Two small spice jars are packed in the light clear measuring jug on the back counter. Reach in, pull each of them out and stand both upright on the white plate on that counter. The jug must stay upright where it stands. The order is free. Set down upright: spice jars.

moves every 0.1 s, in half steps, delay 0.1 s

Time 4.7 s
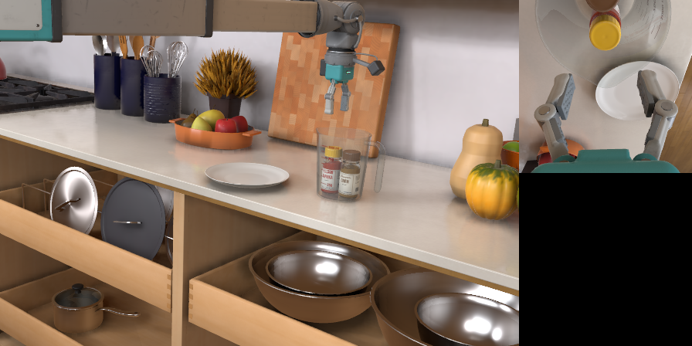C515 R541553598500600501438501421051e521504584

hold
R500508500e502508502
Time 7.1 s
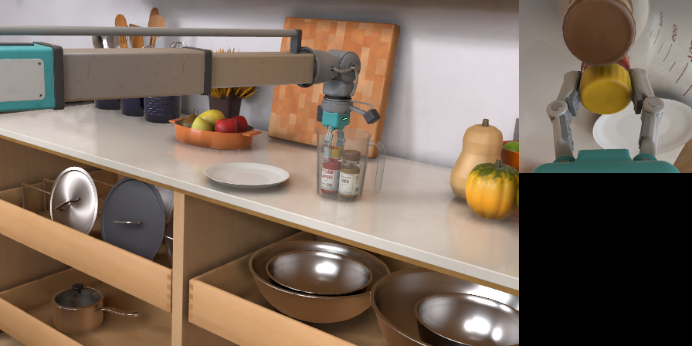C515 R542578598500600501438501421037e522529584

hold
hold
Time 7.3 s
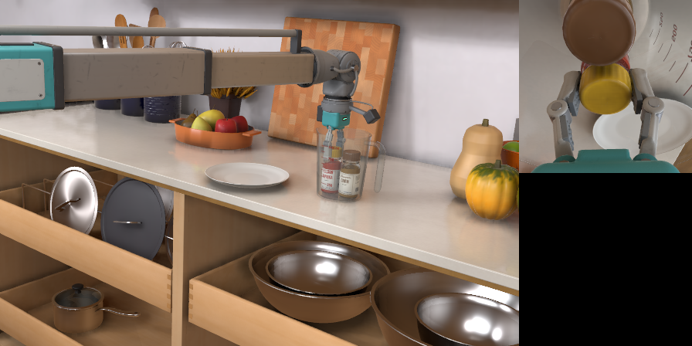C515 R542578599500600501438501421037e522529584

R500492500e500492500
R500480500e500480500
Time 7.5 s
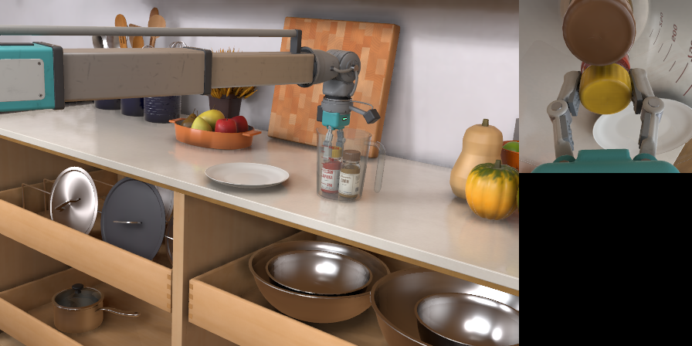C515 R542578599500600501438501421037e522529584

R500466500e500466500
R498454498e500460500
